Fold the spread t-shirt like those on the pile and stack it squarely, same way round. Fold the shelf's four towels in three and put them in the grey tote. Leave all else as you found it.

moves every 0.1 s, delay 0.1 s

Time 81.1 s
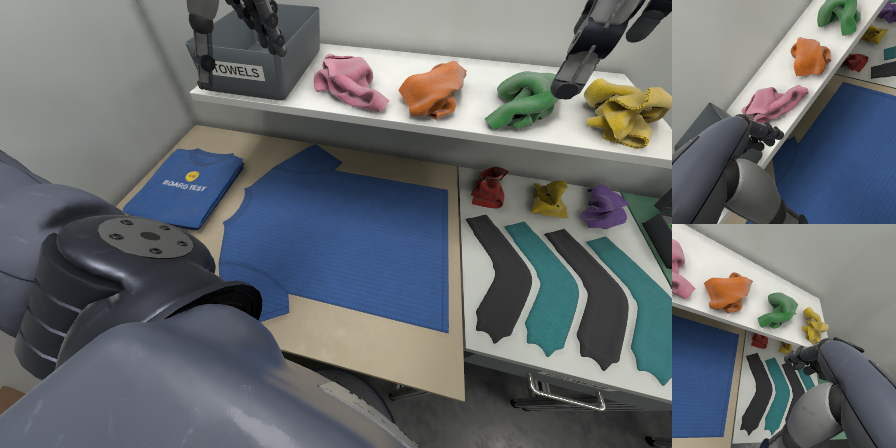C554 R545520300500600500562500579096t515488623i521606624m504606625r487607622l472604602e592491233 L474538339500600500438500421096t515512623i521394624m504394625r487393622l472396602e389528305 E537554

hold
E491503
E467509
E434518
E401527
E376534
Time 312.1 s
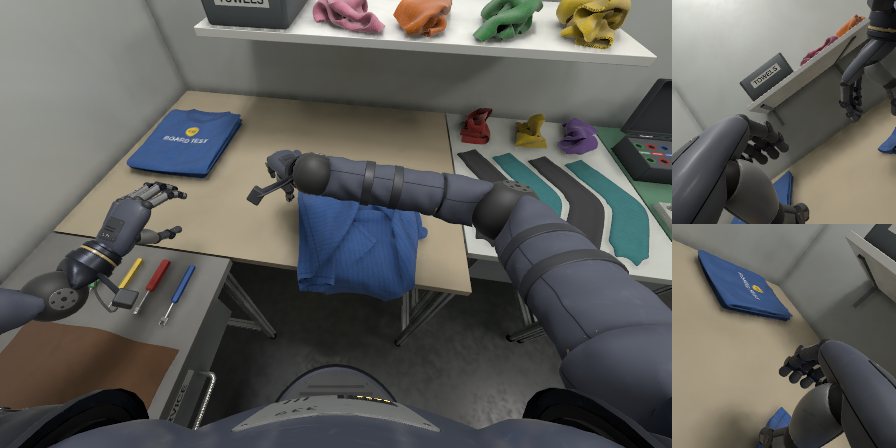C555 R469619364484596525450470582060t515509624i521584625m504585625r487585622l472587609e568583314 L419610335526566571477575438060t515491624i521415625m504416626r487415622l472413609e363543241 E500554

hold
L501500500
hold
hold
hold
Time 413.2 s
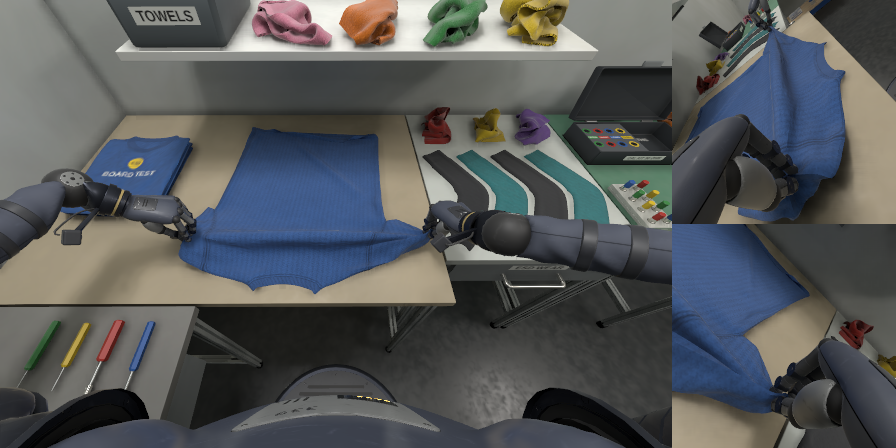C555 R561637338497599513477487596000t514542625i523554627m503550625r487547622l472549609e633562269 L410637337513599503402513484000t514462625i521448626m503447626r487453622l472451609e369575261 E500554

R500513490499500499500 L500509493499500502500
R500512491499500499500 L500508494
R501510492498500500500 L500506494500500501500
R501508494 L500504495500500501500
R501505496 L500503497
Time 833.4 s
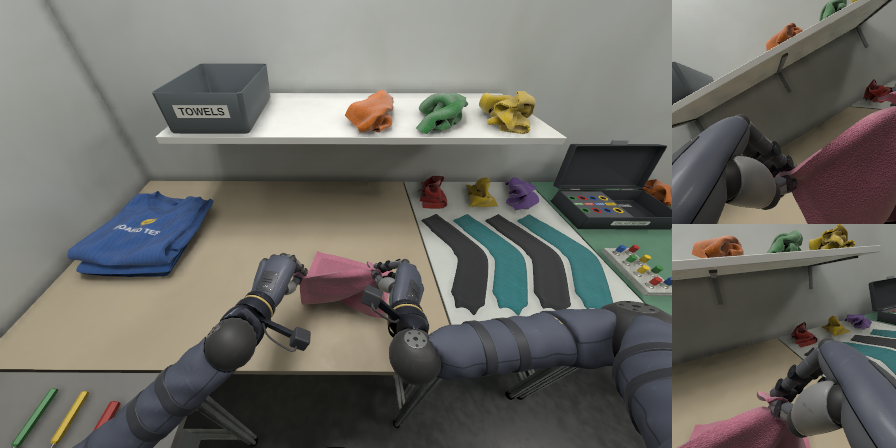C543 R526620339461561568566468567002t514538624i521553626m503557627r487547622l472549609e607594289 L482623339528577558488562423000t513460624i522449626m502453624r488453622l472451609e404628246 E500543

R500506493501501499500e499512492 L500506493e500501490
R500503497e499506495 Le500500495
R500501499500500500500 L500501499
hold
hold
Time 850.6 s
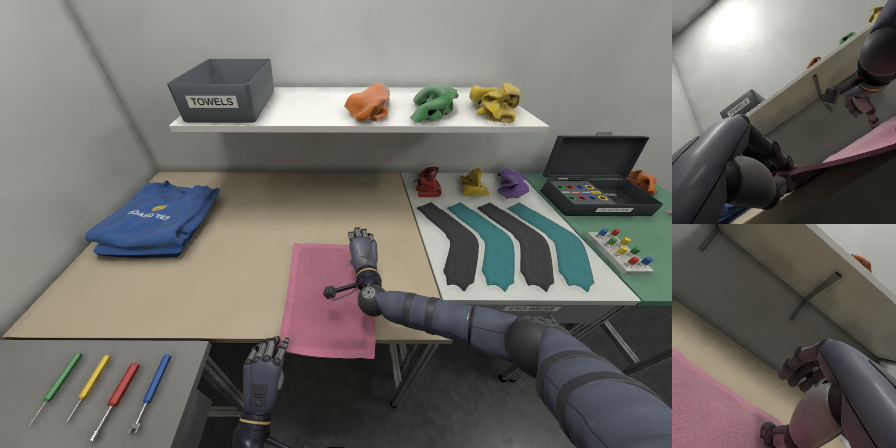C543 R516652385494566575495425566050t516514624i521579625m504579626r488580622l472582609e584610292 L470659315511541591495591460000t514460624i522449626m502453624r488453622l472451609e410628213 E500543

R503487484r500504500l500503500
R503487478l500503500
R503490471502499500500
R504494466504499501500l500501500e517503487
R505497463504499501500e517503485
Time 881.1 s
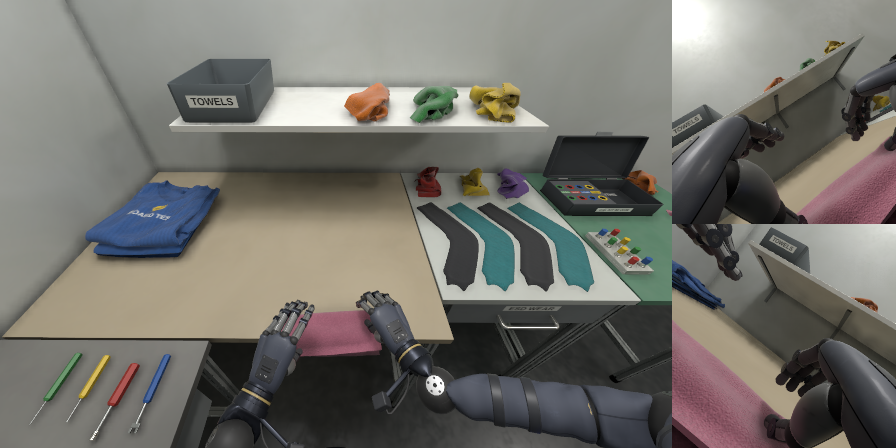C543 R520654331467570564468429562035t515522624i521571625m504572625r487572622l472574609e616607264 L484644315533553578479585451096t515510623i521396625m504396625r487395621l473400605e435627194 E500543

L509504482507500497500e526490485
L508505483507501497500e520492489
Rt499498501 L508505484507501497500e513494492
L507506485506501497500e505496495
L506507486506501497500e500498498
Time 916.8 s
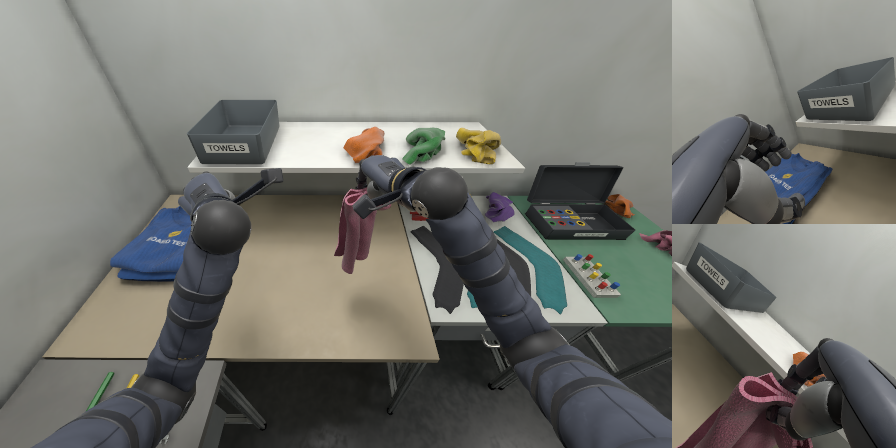C543 R517587365482588545468452581003t516532625i521549625m508550626r488547621l472588610e582611291 L444587359492579560569548446040t515481624i521426625m504425625r487425621l473423609e431625281 E500543

hold
R500499499 L500499500
R500494499e500494500 L500494500e500494499
R500486500e500485500 L500486499e500486499
R500478500e500479501 L500478499e500480500
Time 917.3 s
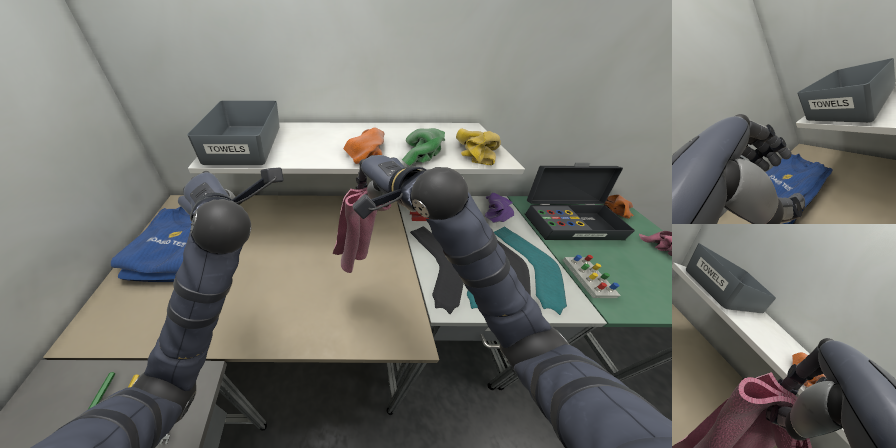C543 R517586365482588545468452581003t516532625i521549625m508550626r488547621l472588610e582611291 L444587359492579560569548446040t515481624i521426625m504425625r487425621l473423609e432625281 E500543

R500474499e499476503 L500474499e500477503
R500474499e499476503 L500474500e500477504
R500478500e500479501 L500479500e500479500
R500480500e500479500 L500480500e500480499
R500480500e500479500 L500479500e500480499
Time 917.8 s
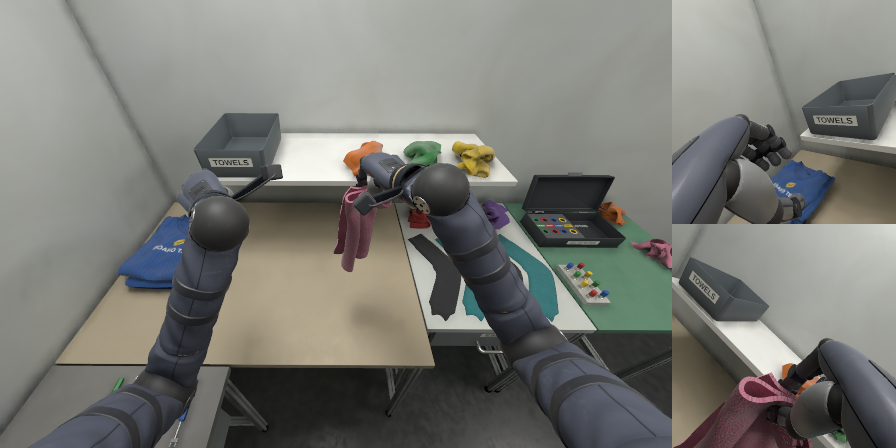C543 R517585365482588545468452581003t516532625i521549625m508550626r488547621l472588610e582612292 L444585359492579560569548446040t515481624i521426625m504425625r487425621l473423609e432625282 E500543

R500482500e500481499 L500482500e499481497
R500489500e501486497 L500490499e498487494
L500497499
hold
R500500500
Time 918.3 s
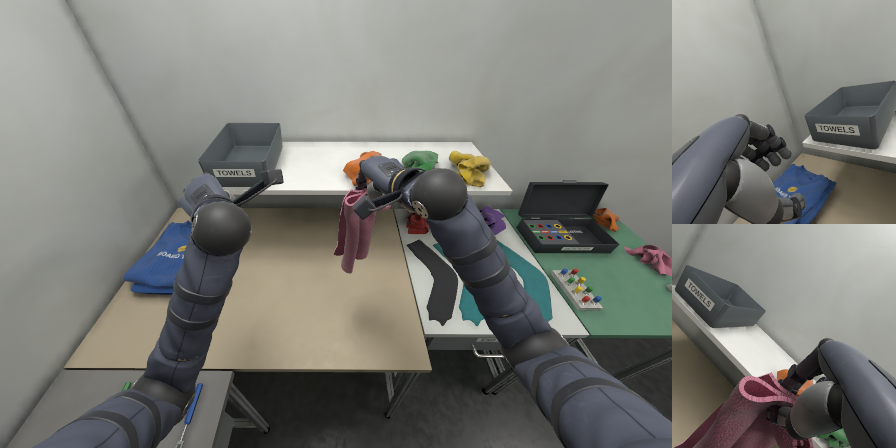C543 R517587365482588545468452581003t516532625i521549625m508550626r488547621l472588610e582612291 L444587359492579560569548446040t515481624i521426625m504425625r487425621l473423609e431625280 E500543

L500499501
hold
hold
hold
R501495500501502500500
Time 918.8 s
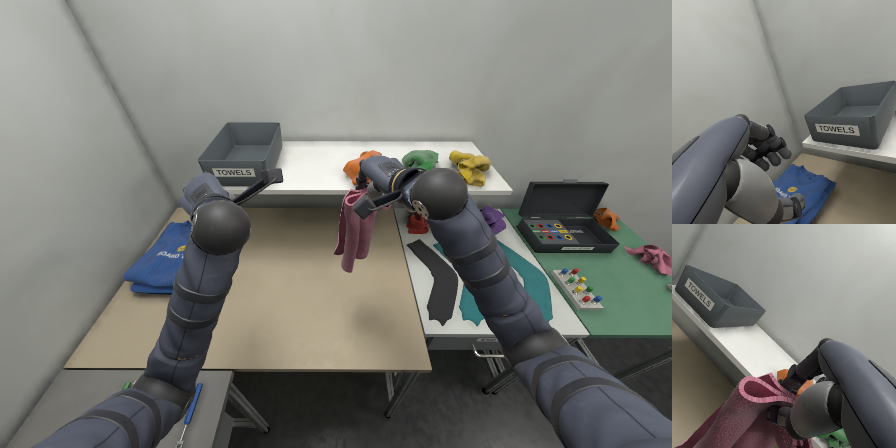C543 R517587365482588545468452581003t516532625i521549625m508550626r488547621l472588610e582612291 L444587359492579560569548446040t515481624i521426625m504425625r487425621l473423609e431625281 E500543

R503489500502505500500
R504481500503508500500
R505475501505510500500
R506469501507512500500
R508466501507514500500
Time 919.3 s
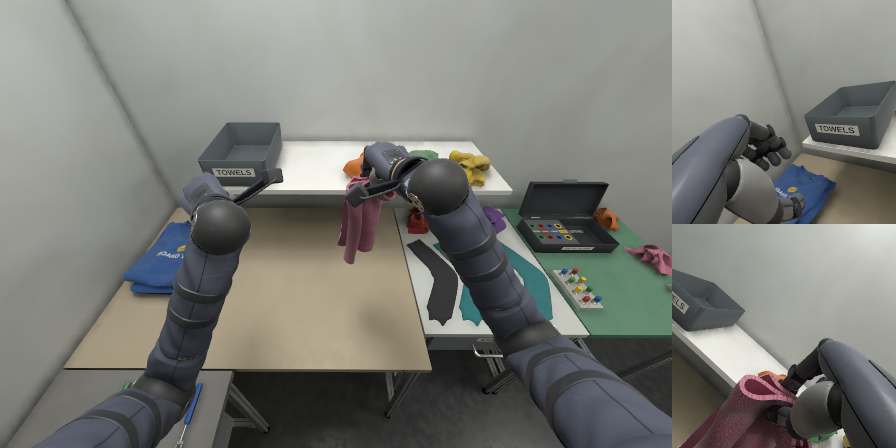C543 R519579366487585551477447582003t516532625i521549625m508550626r488547621l472588610e579609294 L444587359491579560569548446040t515481624i521426625m504425625r487425621l473423609e431625280 E500543

R509464501507515500500
R508464501508515500500
R507464501508515500500
R508465501507515500500e495473518
R508465502507515500500e501465519
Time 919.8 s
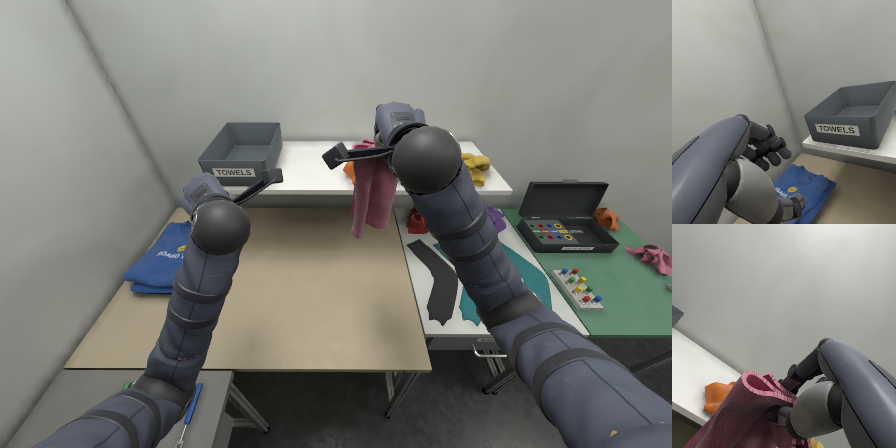C543 R524560367503577564499436577003t516532625i521549625m508550627r488547621l472588610e572601303 L444587359491579560569548446040t515481624i521426625m504425625r487425621l473423609e431625281 E500543

R509465502508515500500e498469516
R508468502507513500500e492475513
R506472501506511500500
R504479501504509500500
R502486501503506500500
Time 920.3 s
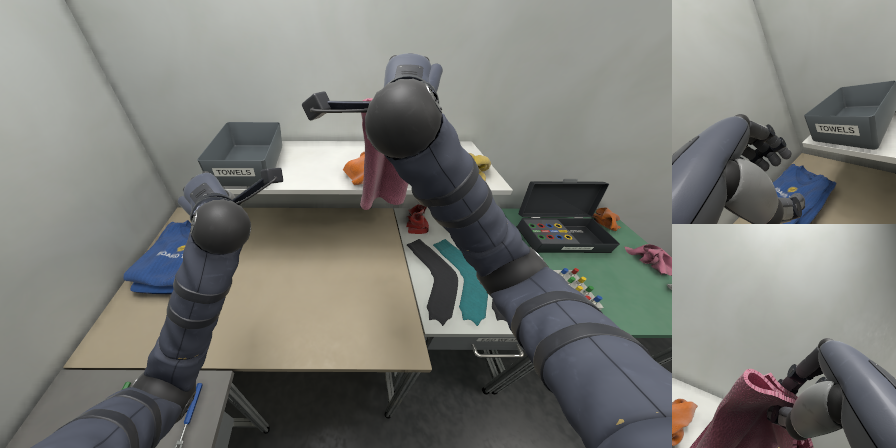C543 R529541368521568571518426565003t515532625i521549625m508550627r488547621l472588610e570585311 L444587359491579560569548446040t515481624i521426625m504425625r487425621l473423609e431625281 E500543

R501493500
hold
hold
R501500500
hold
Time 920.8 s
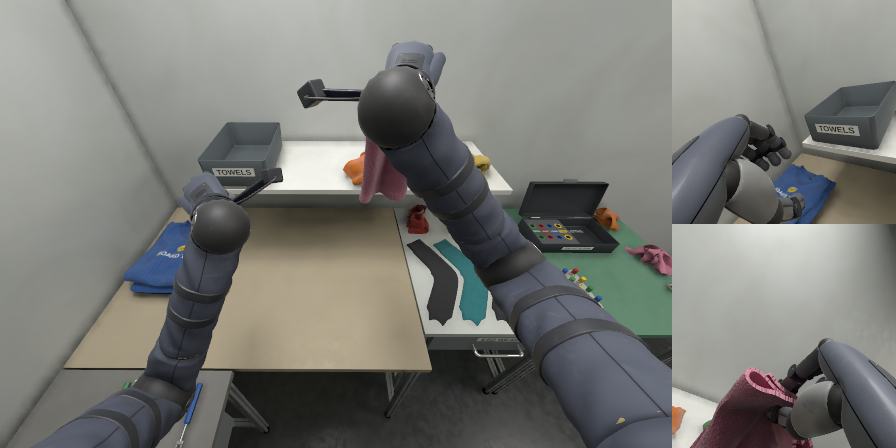C543 R530538368524566571521425563003t515532625i521549625m508550627r488547621l472588610e568583312 L444587359492579560569548446040t515481624i521426625m504425625r487425621l473423609e431625281 E500543

hold
hold
hold
hold
hold
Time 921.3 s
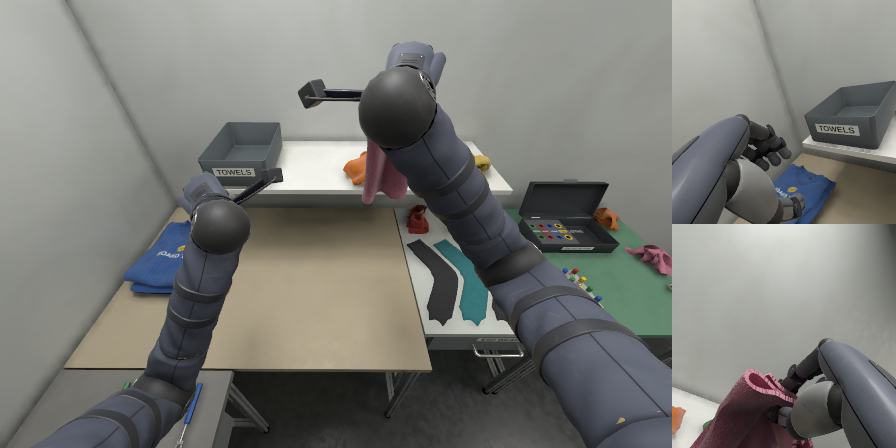C543 R530538368524566571521425563003t515532625i521549625m508550627r488547621l472588610e569583312 L444587359492579560569548446040t515481624i521426625m504425625r487425621l473423609e431625281 E500543

hold
hold
B501500500
B509500500
B523500500
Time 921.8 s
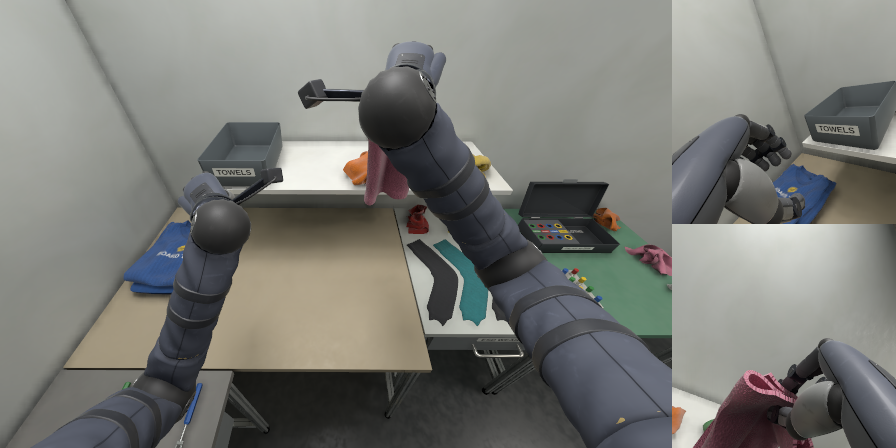C543 R530538368524566571521425563003t515532625i521549625m508550627r488547621l472588610e569583312 L444587359492579560569548446040t515481624i521426625m504425625r487425621l473423609e432625281 E500543

L500501503500500500500 B538500500
B548500500
L500505510 B553500499
B552500499
B546500500
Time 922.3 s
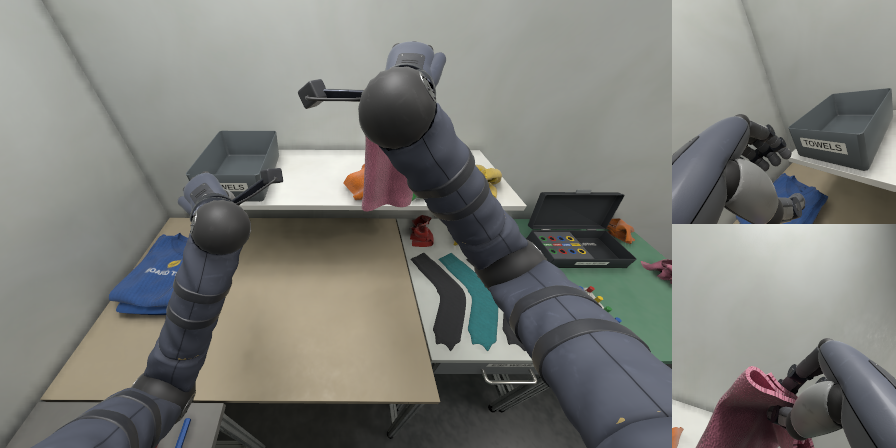C543 R530538368524566571521425563003t515532625i521549625m508550627r488547621l472588610e569583312 L444587359492579560569549446040t515481624i521426625m504425625r487425621l473423609e431625280 E500543

B536500500
B522500500
B508500502
B505500510
B511500524
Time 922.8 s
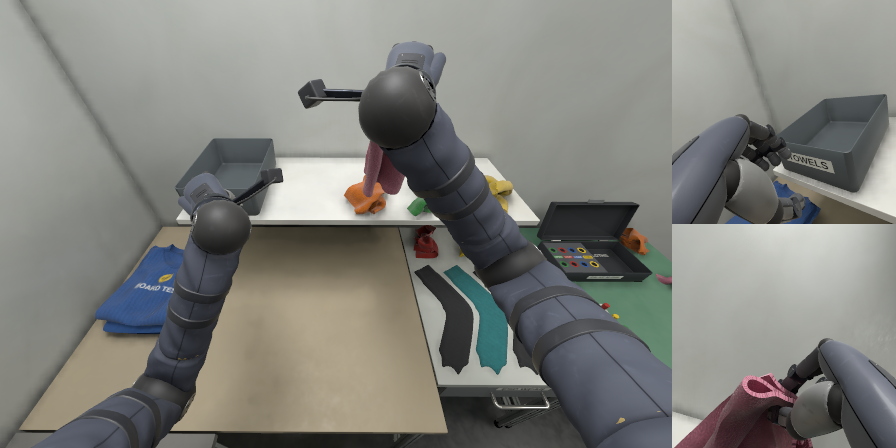C543 R530539368524567571521425563003t515532625i521549625m508550627r488547621l472588610e569583311 L444587359491579560569548446040t515481624i521426625m504425625r487425621l473423609e431625280 E500543

R498499499 L498499499 B519501539
R496503508 B526501552
B532502560
L497503504 B535502567
B537502572
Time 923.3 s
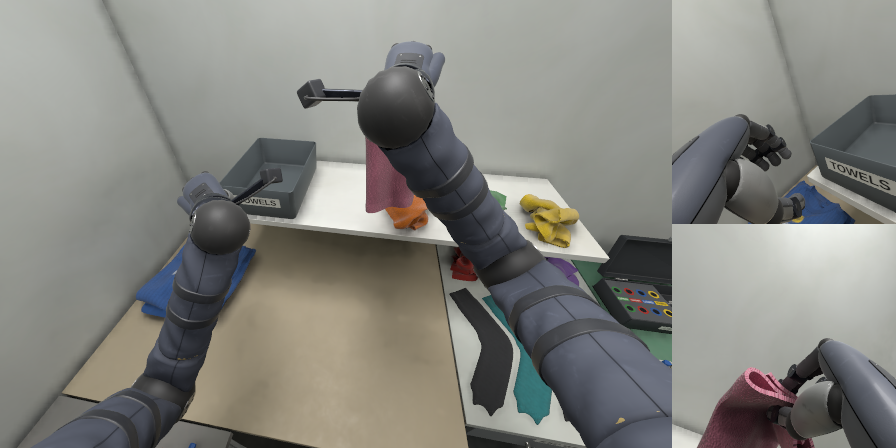C543 R529538369523566571521425563003t515532625i521549625m508550627r488547621l472588610e568583312 L444586359491579560569549446040t515481624i521426625m504426625r487425621l473423609e431625281 E500543

R498497495 B538503574
B537503573
B535502567
B531502559
B526502552
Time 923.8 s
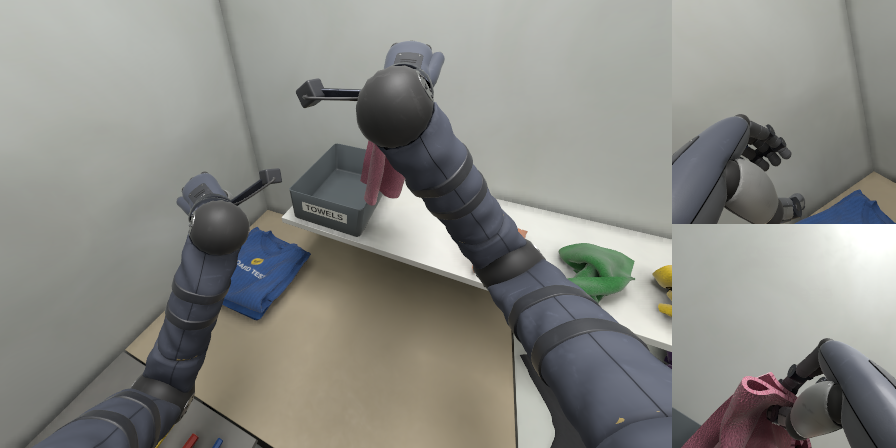C543 R529538369524566571521425563003t516532625i521550625m508550627r488547621l472588610e571582309 L444587359492579560569548446040t515481624i521426625m504426625r487425621l473423609e433625280 E500543

B520501540
R501498494 B514501525
L502498496 B507500512
R504499497 L504498498
hold
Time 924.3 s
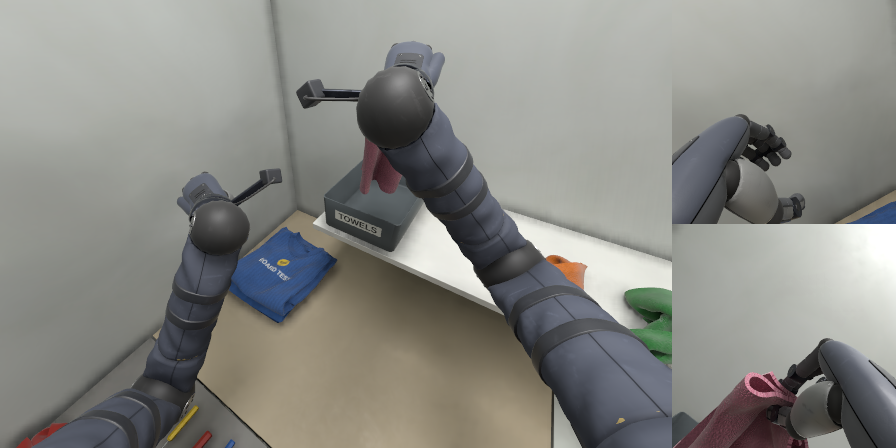C543 R530538368524566571521425563003t516532625i521550625m508550627r488547621l472588610e569583312 L444587359492579560569548446040t515481624i521426625m504426625r487425621l473423609e432625280 E500543

hold
hold
hold
hold
hold
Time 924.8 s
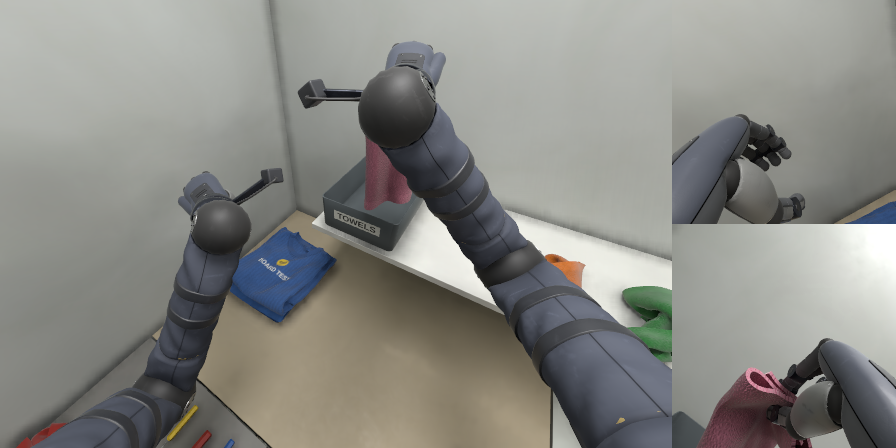C543 R530538369524566571521425563003t516532625i521550625m508550627r488547621l472588610e569583312 L444587359492579560569548446040t515481624i521426625m504426625r487425621l473423609e432625281 E500543

hold
hold
hold
hold
hold
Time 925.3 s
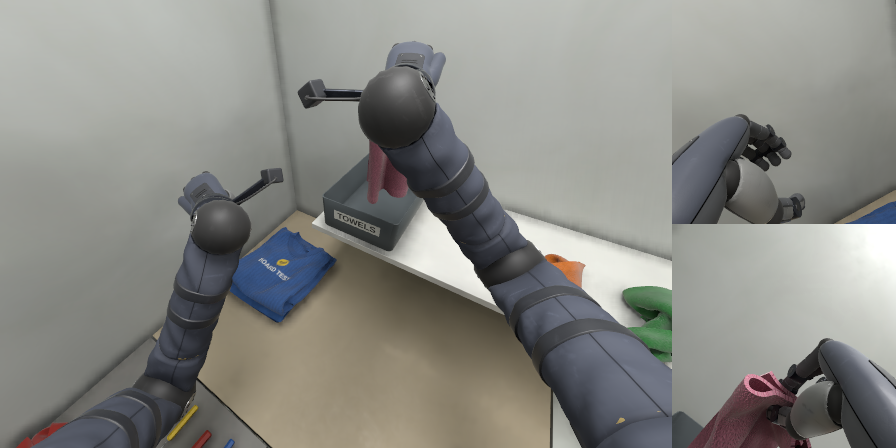C543 R530538369524566571521425563003t516532625i521550625m508550627r488547621l472588610e568583312 L444587359492579560569549446040t515481624i521426625m504426625r487425621l473423609e431625281 E500543

hold
hold
hold
hold
hold
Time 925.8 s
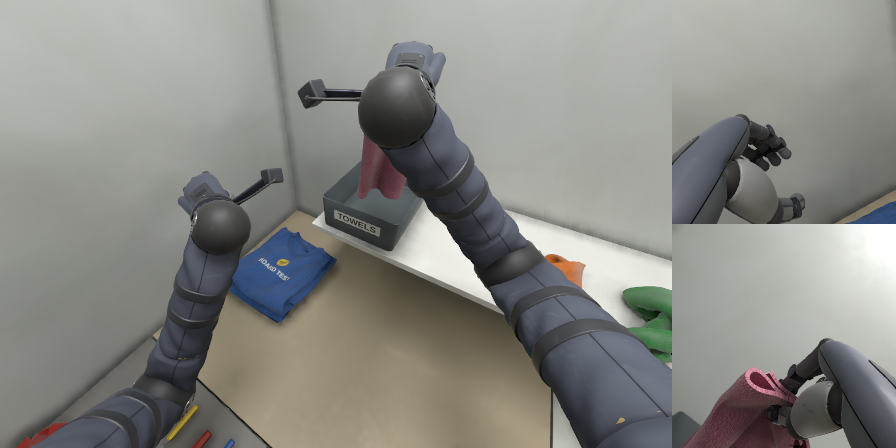C543 R530538369524566571521425563003t516532625i521550625m508550627r488547621l472588610e569583312 L444587359492579560569549446040t515481624i521426625m504426625r487425621l473423609e431625281 E500543

hold
hold
hold
hold
hold
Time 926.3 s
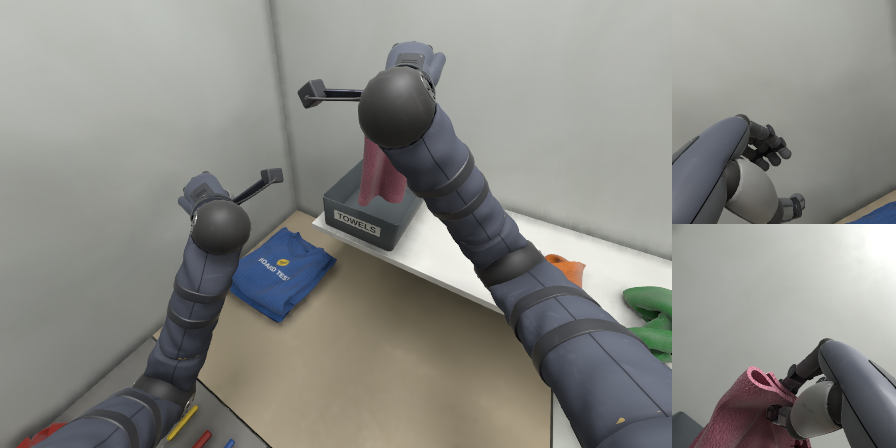C543 R530538369524566571521425563003t516532625i521550625m508550627r488547621l472588610e569583312 L444587359492579560569549446040t515481624i521426625m504426625r487425621l473423609e431625281 E500543

hold
hold
hold
hold
hold
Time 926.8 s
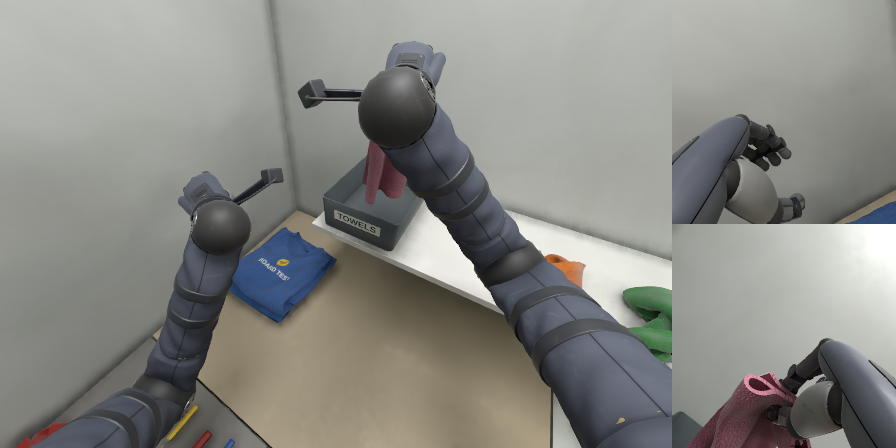C543 R530538369524566571521425563003t516532625i521550625m508550627r488547621l472588610e569583312 L444587359492579560569549446040t515481624i521426625m504426625r487425621l473423609e431625281 E500543

hold
hold
hold
hold
hold
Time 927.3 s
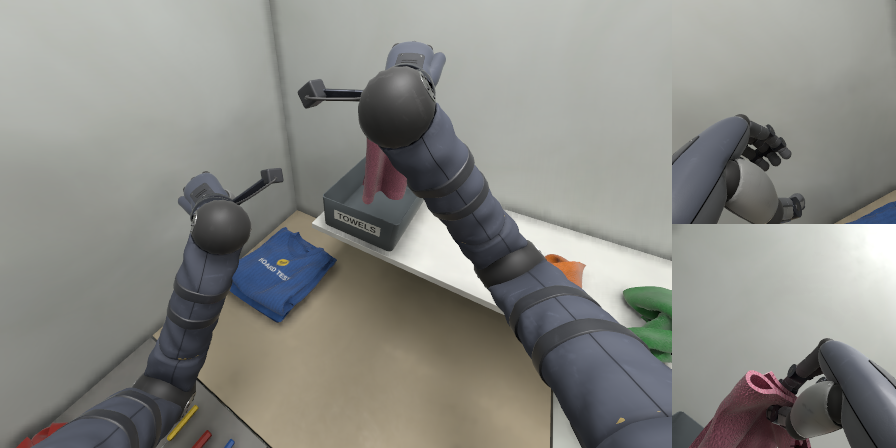C543 R530538369524566571521425563003t516532625i521550625m508550627r488547621l472588610e569583312 L444587359492579560569549446040t515481624i521426625m504426625r487425621l473423609e431625281 E500543

hold
hold
hold
hold
hold
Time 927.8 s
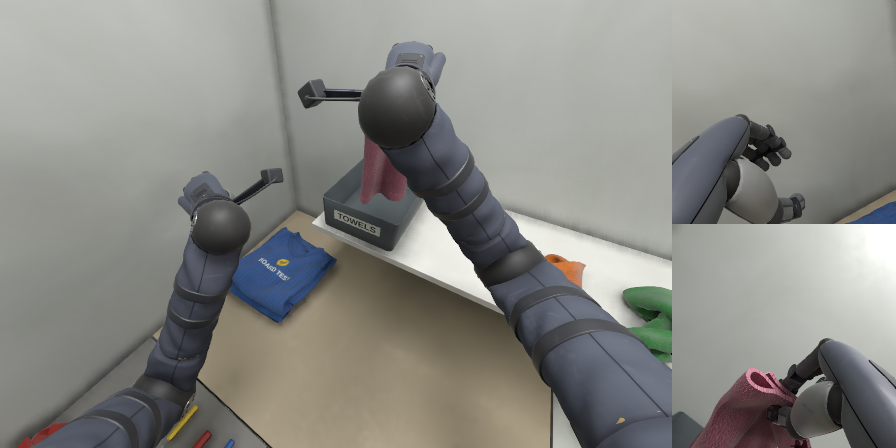C543 R530538369524566571521425563003t516532625i521550625m508550627r488547621l472588610e569583312 L444587359492579560569549446040t515481624i521426625m504426625r487425621l473423609e431625281 E500543

hold
hold
hold
hold
hold
